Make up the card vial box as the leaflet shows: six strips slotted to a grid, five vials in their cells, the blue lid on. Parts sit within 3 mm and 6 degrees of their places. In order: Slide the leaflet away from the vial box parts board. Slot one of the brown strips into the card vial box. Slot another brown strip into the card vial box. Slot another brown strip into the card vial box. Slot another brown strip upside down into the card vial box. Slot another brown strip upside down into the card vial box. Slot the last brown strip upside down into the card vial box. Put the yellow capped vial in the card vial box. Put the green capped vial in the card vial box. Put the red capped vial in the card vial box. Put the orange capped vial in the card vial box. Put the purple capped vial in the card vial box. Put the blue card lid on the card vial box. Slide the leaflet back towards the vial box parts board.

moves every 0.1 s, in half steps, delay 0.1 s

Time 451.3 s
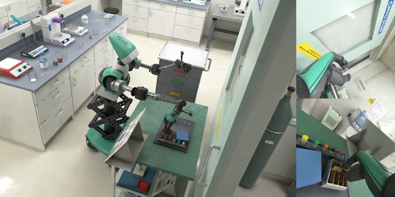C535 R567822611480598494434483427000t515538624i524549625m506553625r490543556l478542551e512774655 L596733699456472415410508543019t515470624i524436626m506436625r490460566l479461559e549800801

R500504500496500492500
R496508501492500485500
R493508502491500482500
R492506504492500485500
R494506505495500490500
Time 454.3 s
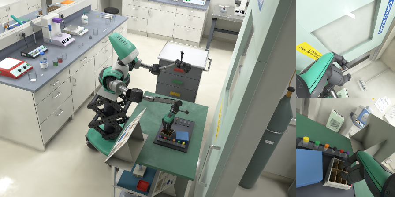C535 R567826611495599487434487426008t516533624i524554627m506558625r490543556l478542551e502772644 L596733699456472415410508543019t515470624i524436626m506436625r490460566l479461559e549800801

Ri499499500
Rt499500500
Rt498496500
Rt498493501
R500496500t499498501i500506499m500502500r500498507l501498506 L499502497503500499500
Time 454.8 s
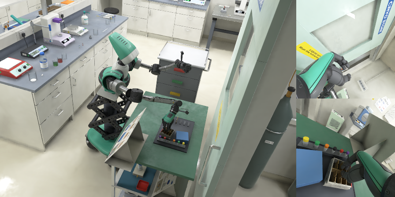C535 R567826611495599487433487426006t515534624i524554627m506558625r490543556l478542551e502772644 L596733699456472415410508543019t515470624i524436626m506436625r490460566l479461559e549800801

R500476500t499494501i500512500m500507500 L497522491511498497500
R499454502501500498500t500495500i501513500e496474501 L494544479521498492500
R491430516507502492500t500497500i500506500e478460489 L491566470533496487500
R484414533514504483500i500500499m500501500r500500502l500500502e462446480 L488584459543494484500
R474410551523504474500e441434473 L483598453550494482500e502486507
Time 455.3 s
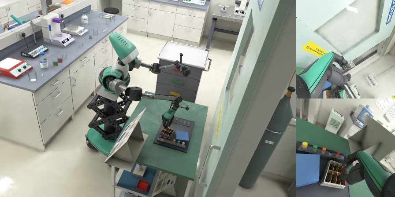C535 R566813615501600492432495427021t515529625i524565626m506564625r490541563l479540557e498764642 L594748692457495410410505542019t515470624i524436626m506436625r490460566l479461559e549797804

R468412563531506468500r500500502e426436469 L482602448552494481500e506470502
R464412570533506466500r500500502l500500501e420454467 L483604447554494481500
R464412570533506466500e425464472 L485604447554492481500
R465414571533506466500e429470478 L484608445554492481500
R467414572533508466500l501499501e433484479 L484604445553492479500
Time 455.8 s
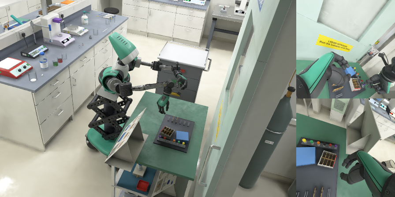C535 R558790634532593518433535434020t515529625i524564625m506564625r490541566l478540559e478752634 L590777679466544417408501539019t515470624i524436626m506436625r490460566l479461560e551789800

R465416573536506465500e438496479 L484606445553492479500
R465416573536506465500 L484606443554492481500
R465416573534506464500 L482606442554494481500
R467418572533506466500 L482608444552494481500
R471424566530504470500 L483604453543494484500e473476418
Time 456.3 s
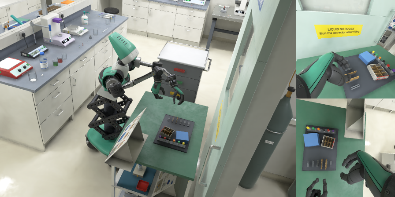C535 R551770651558573537445568452020t515529625i524564625m506564625r490541566l479539560e466752630 L587804666479579443406500534019t515470624i524436626m506436625r490460566l479461560e549784785

R475434559527504473500 L488592463533494487500e471482430
R479448548522504477500 L496572480519496491500e479502454
R484462537517502484500 L497554491509498497500e488514477
R492478520511500491500 L499530497503500499500
hold
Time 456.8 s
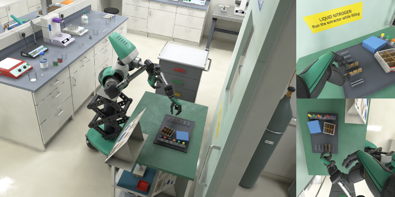C535 R546755665572551547460586469020t515529625i524564625m506564625r490541566l479539560e458755628 L585825660487591461405500531019t515470624i524436626m506436625r490460566l479461560e543783769

hold
R500500500
hold
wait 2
L501498498
hold
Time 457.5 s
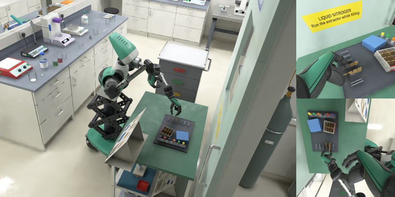C535 R546754665572550548460586469020t515529625i524564625m506564625r490541566l479539560e458755628 L585825660487591461405500532019t515470624i524436626m506436625r490460566l479461560e543783769

hold
hold
L499514502
L499528502
L497536501
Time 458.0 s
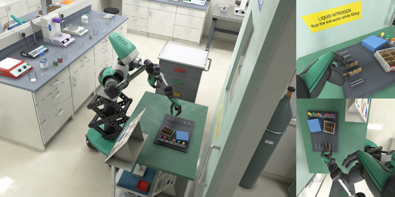C535 R546754665572550548460586469020t515529625i524564625m506564625r490541566l479539560e458755628 L585827660487591461405500532019t515470624i524436626m506436625r490460566l479461560e543784769

L497532501
L499518502
L502508501502498501500
hold
hold
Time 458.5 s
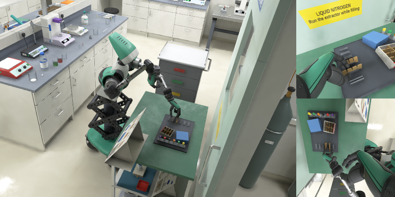C535 R546754665572550548460586469020t515529625i524564625m506564625r490541566l479539560e458755628 L585832660487591461405500531019t515470624i524436626m507436625r490460566l479461560e543786769

Lt500501500i500502499
Lt500496501i500506500m500504501
Lt500496500
Lt500496500i500505500m500505500
Lt500495500i500506500m500506500
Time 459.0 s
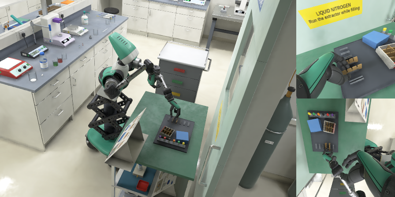C535 R546754665572550548460586469020t515529625i524564625m506564625r490541566l479539560e458755628 L585832660488591461405500531011t515467624i524441626m506441626r490460566l479461560e543786769

Li500506500m500506500
Lt500496500i500506500m500506500
Lt500495500
Lt500495500m500501500
Lt500498499i499503499m500503499
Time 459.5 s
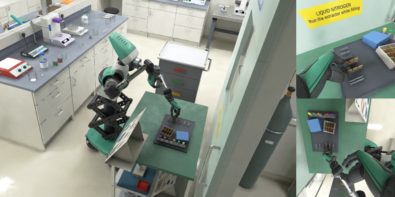C535 R546754665572550548460586469020t515529625i524564625m506564625r490541566l479539560e458755628 L585832660488591461405500531000t515462625i524448626m507447626r490460566l479461560e543786769

Lt500494497i498505498m499505497r500500499l500500499
Lt501490496i498507497m499507496r500500497l500500497
Lt501488496
Lr500500497l501500497
Lr500500497l501499498
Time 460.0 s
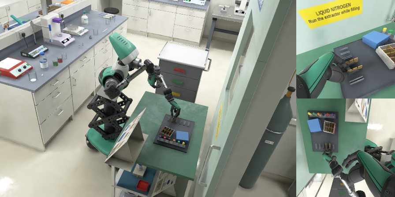C535 R546755665572550548460586469020t515529625i524564625m506564625r490541566l479539560e458755628 L585832660488591461405500531000t515462624i524449625m506448625r490460563l479461557e543786769

Ll501499498
Lr500500497l500500498
hold
R502502501 L499482502r500499497l500500498
R506506500503496499500 L499458502
R508508500503494497500 L497434503498498508500
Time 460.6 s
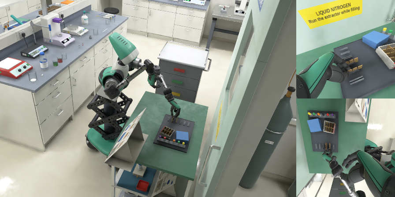C535 R547755665572550548460586469020t515529625i524564625m506564625r490541566l479539560e458755628 L585830660487591461405500531000t515461624i524449625m506448625r490459558l479460553e543785769

R511510499506494495500 L495418509494492519500r500499498l500499499e505460506
R513514498506492495500 L493424515492484533500e503454511
R515516498508490496500 L490442520488478546500e506460514
R517518499508490494500 L487460523485476554500r499499499l500499499e509474519
R520520498509490492500 L490464526485476556500e510478522
